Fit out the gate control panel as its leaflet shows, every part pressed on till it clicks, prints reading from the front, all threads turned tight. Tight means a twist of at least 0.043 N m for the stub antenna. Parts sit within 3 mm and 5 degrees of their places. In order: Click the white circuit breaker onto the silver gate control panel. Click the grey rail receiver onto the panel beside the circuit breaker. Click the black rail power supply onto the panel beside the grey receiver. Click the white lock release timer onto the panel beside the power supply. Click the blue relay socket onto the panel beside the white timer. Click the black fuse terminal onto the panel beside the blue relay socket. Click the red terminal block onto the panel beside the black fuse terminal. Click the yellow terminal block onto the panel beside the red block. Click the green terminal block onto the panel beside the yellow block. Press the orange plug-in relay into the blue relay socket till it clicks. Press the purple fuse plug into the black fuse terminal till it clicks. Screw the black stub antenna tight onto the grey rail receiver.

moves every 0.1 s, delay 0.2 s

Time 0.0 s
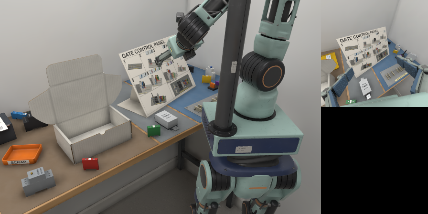C530 R517582489489555583589468532138e591490452

hold
R499501501
R498501503499501501495
R494504512497504502500
R489508524495507505492
R487512537493510506500
R488515548492512508500
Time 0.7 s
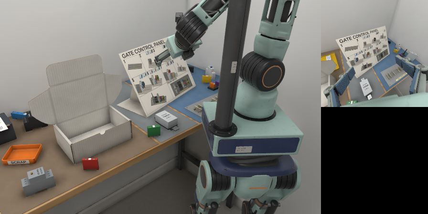C530 R515583493492557582591471530131e588490451

R492511540494509506500
R497505519497504503500e493500504
Re500500506
hold
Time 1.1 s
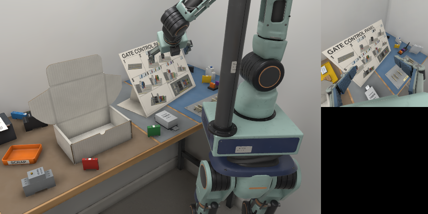C530 R511589510498565576597481518128e582490451

R500500500e501501505
R500501505500501501495e500501505
R501506525497506503500e492500501
R503511543495510505500
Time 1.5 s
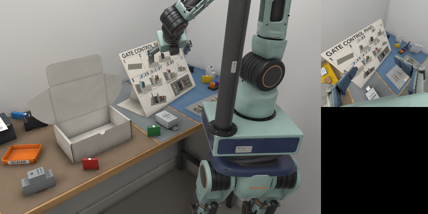C530 R511589509498565576597482518128e582490453

R502509534496507504500
hold
R501499500e502500505
Re503500506
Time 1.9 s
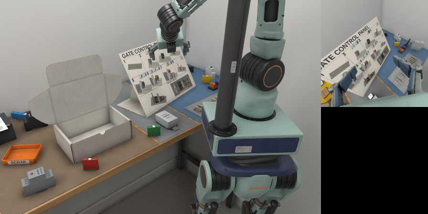C530 R511592522502569573599488509123e577490452

hold
Re501501505
hold
Re502501508
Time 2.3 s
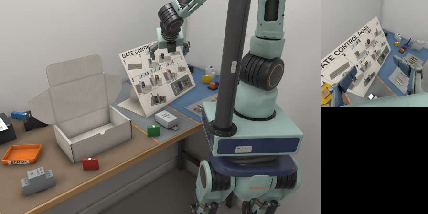C530 R511592522501568573599488509123e578490454

Re503501511
Re504501514
Re505502517
Re506503523
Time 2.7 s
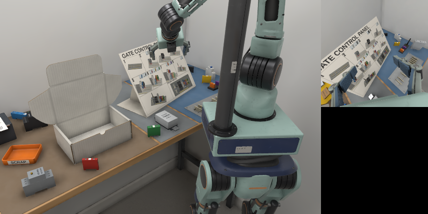C530 R511592522501568573599488509123e579491458

R503502507499502501495e508506532
R511507527497507503500e508507534
R521512545495512505491e509508529
R531515547494514505500e514507523
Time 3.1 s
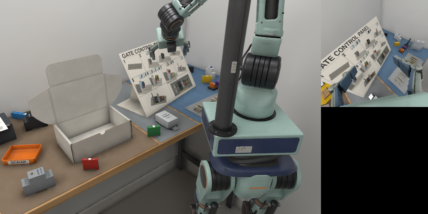C530 R512592524502569572599489507118e582493471

R541515541494515505495
R548515534494516506500
R550515529495517506493
R549517529495518505500
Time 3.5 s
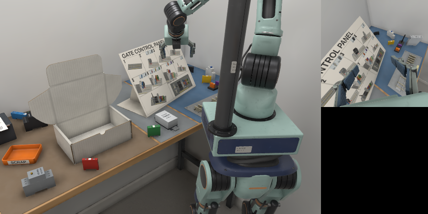C530 R527599543512576564599496486108e589496479

R543518533495519504492
R537519541496521503500
R530519547497521503493
R526518550497521502500
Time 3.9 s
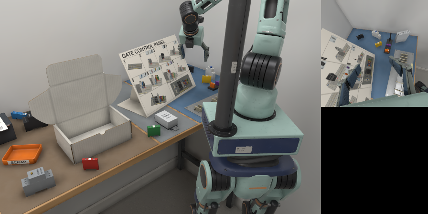C530 R546606558522582552591501459094e597502490

R525518552498521502493e504537549
R524519553499521501500e507546550
R524519553500522500493e505553549
R525518554500522499500e501557545
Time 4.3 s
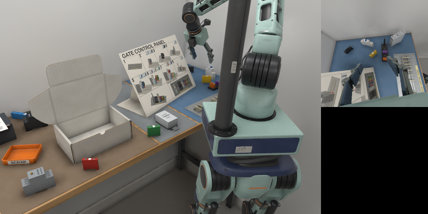C530 R557614579534586539574501433082e599518511

R523517551501520498493e493553538
R521518547502519498500e487552532
R517516542503516498500e487555528
R512514531502512498500e494557522
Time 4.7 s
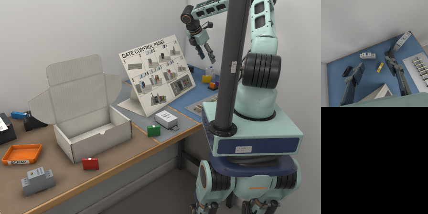C530 R568623602546585525549499413069e597542529

R509512519502508498500e500554516
R505507509e502535509
R502503503502501499500e502515503
R500499501e501503501
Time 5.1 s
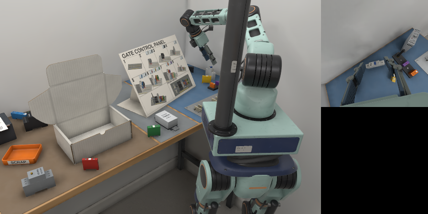C530 R573629614551584517534499406069e595563536

hold
R499500500500500500500
R499500500
hold
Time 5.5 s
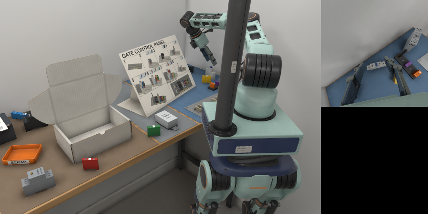C530 R573629614552583518533500406069e595564536

hold
R500501500
R500504500500500500496
R500511500500499500500
R500518501500499500492e502504499
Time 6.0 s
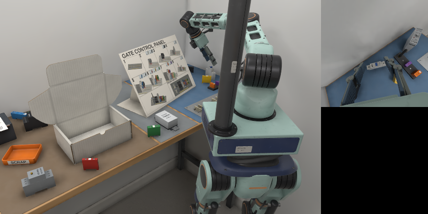C530 R573629614552584518533500406069e595565536

R502521502e500505500
R503519502e501503499
R504513501
R502506501
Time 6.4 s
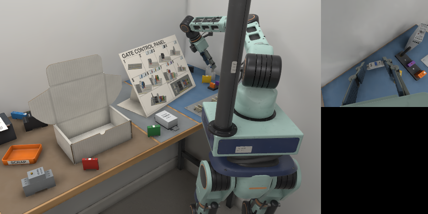C530 R573637615552584519534500406059e595567536

hold
R500500500
R501500500500500501475
hold
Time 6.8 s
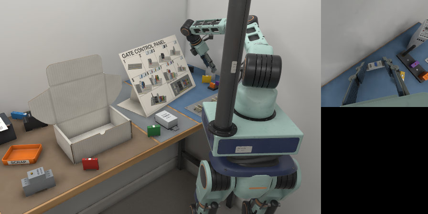C530 R574640615552584519534500406059e595567536

hold
hold
hold
hold
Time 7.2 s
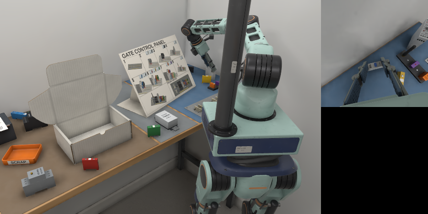C530 R574640615551584519534500406044e596567536

hold
hold
hold
hold
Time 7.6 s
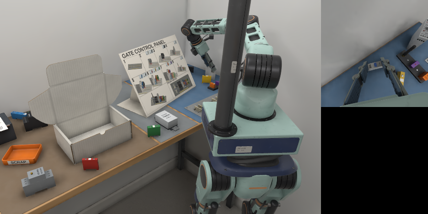C530 R574640615551584519534500406044e595567536

R499499500
R499496499
R500489499501500500500e502488497
R501481497502500501500e506478494
R501469491505500505500e521469489
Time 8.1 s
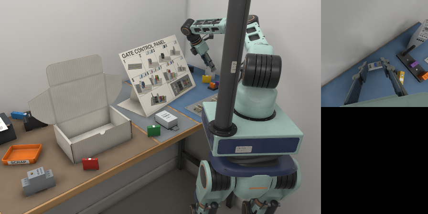C530 R574638615551584519534501406044e596565536

R501459484508500508500e536465482
R502450478511500511500
R501447474513500514500
R501444471514500515500
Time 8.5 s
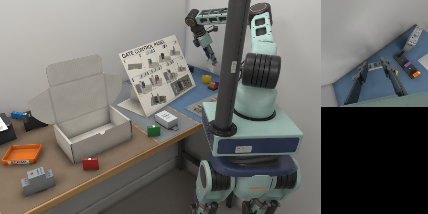C530 R575621609542586530534516407044e609550529

R502443470514500515500e549470456
R502443471513500516500e545478455
R501443472513500516500e542483453
R501441471514500517500e540488452
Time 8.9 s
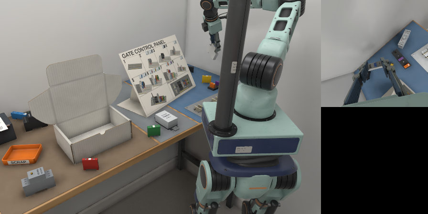C530 R575597596522585548528542413044e631537510

R501442471514500516500e537495454
R502450475512500514500e529501461
R502460481509500511500e522504470
R501474488506500508500
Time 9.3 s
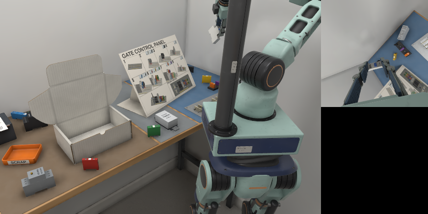C530 R576574584503577564516563424044e646534491

R500487494503500504500
hold
hold
hold
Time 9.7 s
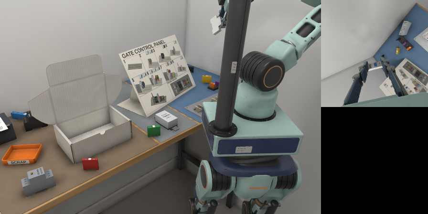C530 R576567580497573568511568427044e650534486

hold
B499501502
B498506506
B495512513
B493518520
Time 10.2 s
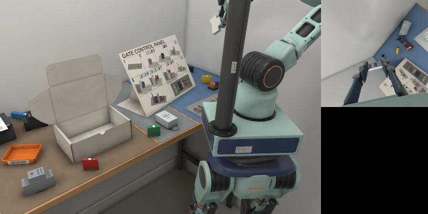C530 R575567580497573568512568427044e649535486

B490523526
B488527531
B486531535
B485533538
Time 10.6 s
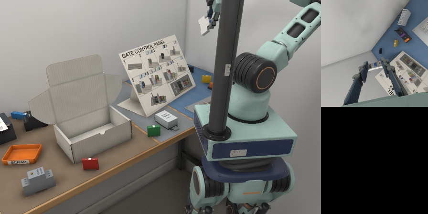C530 R555567574492573568517568429044e636534486

B485535539
B484535540
B485534539
B486532537
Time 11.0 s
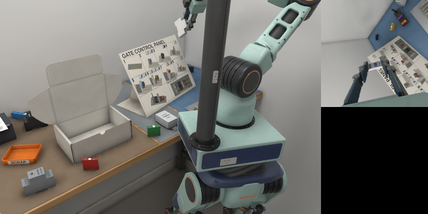C530 R525567563484573566525568431044e616534485

R501499500500500501500 B487529533
B489525528
B491520523
B494515517
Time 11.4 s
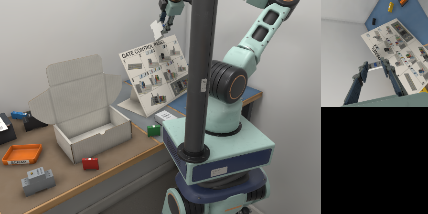C530 R500567549477573564532568434044e599534481

B497509510
hold
B500503504
B499509509
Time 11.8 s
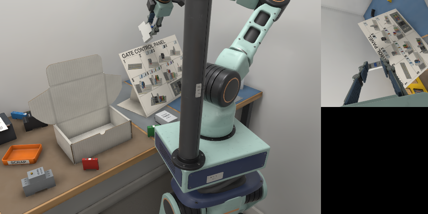C530 R492567545475573564534568435044e593534480

B499516515
B499521521
B498525526
B497529530
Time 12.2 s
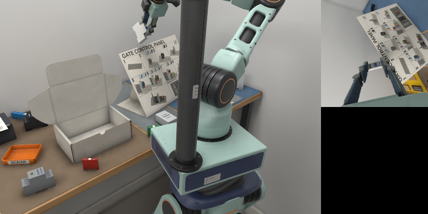C530 R482567540472573562537568436044e585535480

B497533532
B498535535
B498535536
B497535536
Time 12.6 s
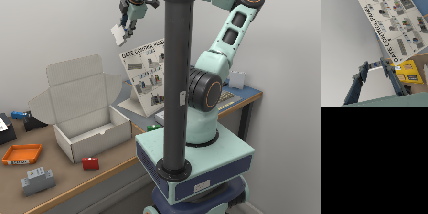C530 R458567527466573559543568440044e567535477

B497535536
B497534534
B498531531
B498527527
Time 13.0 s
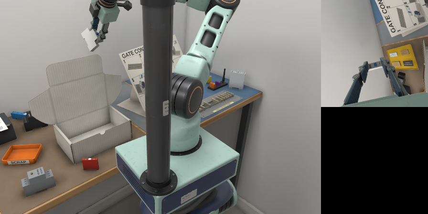C530 R432567510460573555549568445044e546534472

B498522523
B499517518
B500512513
B500507507
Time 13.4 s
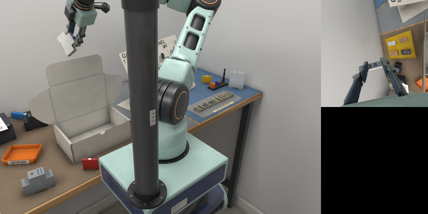C530 R417567497456573553553568449044e533534467

hold
hold
hold
hold
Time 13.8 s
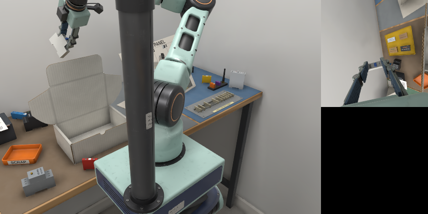C530 R414567495456573552553568450044e531535467

hold
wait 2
R500499500
R500497500
R501491501
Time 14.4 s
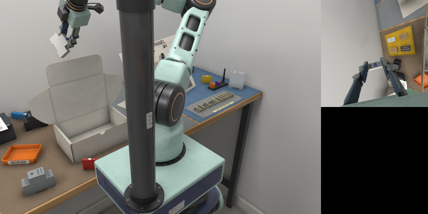C530 R414567495456573552553568450044e531535467

R504486504500500499500
R512486514499501497500e500497498
R521490525498502494500e501499499
R533498534497503491500e506502498
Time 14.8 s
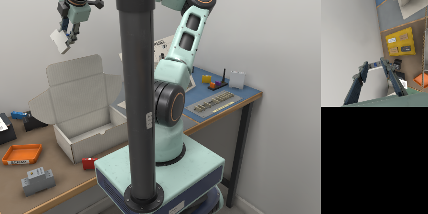C530 R416562498458574552555567449044e531533466

R544505536497504490500e512503496
R554507530497504489500e519503493
R560508522497504489500e523503490
R562509515497504489500e525503487
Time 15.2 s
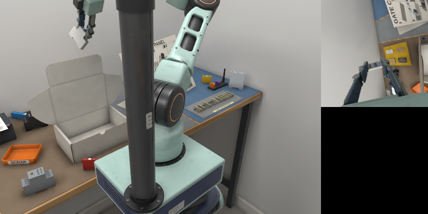C530 R434563512472582549561555443044e536534464

R563509512497504489500e526502485
R563510509497504489500e526503484
R565512507498504489500e526504483
R565516504498504489500e526506482
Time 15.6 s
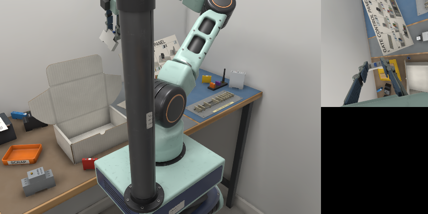C530 R461567519487587547566543438044e548536458

R562519502497504489500e524498475
R559526501497504490500e523494471
R555531499498504490500e523501475
R553536498498503491500e522510481
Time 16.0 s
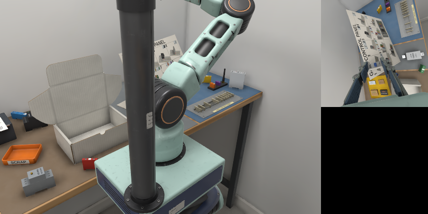C530 R488576520504590544568530433044e559537448

R551540498498503491500e521513483
R551542496498503491500e520514483
R550542494498503491500e516504478
R550541493498503491500e511496476
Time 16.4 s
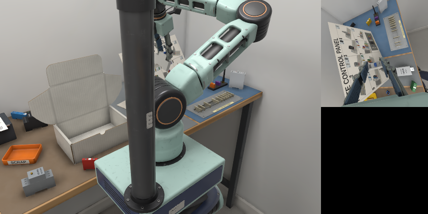C530 R511593520518589542568519429044e569542440

R549541492498504491500e511500480
R549543492498503491500e512509485
R548543493498503491500e511513489
R542541494499503492500e508512493
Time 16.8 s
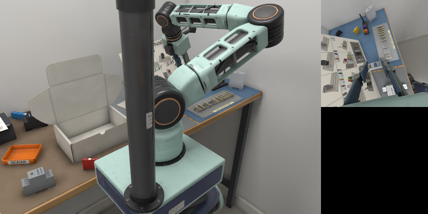C530 R532611517532587538566508426044e575543431

R534538496499502493500e500498497
R521530499499501495500e497495502
R510521500
R503512500
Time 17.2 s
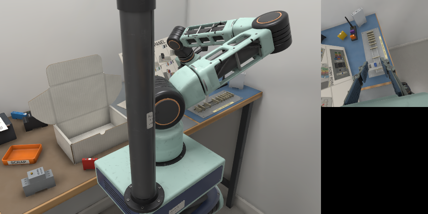C530 R547628515542584535564500424044e576545429

R501505500
hold
hold
hold
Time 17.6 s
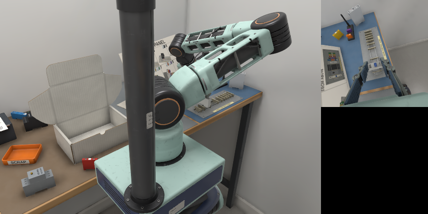C530 R548631515542584535564500423044e577546430

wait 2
R498501500500500499500
R496503500
R494505500
R495505500
R497505500
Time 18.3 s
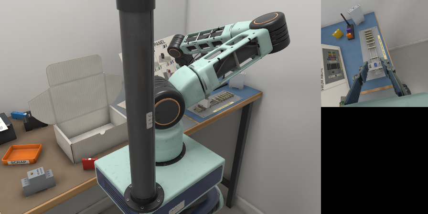C530 R547632515543583535564499423044e576547431

R499506500
R499508500
R500508500
R500507500
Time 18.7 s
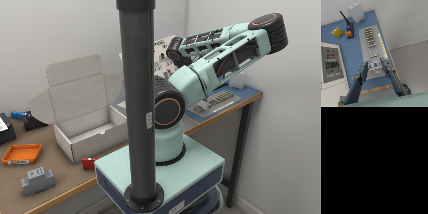C530 R546635515542583535564500423044e576548433

R500507499e497497502
R500508500e495493503
R500508501e496494503
R501509501e498499503
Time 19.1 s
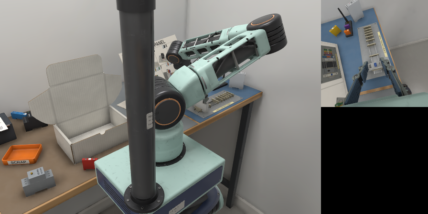C530 R546638515543583535564499423044e575547434

R501512501
R500515502
R501518502
hold
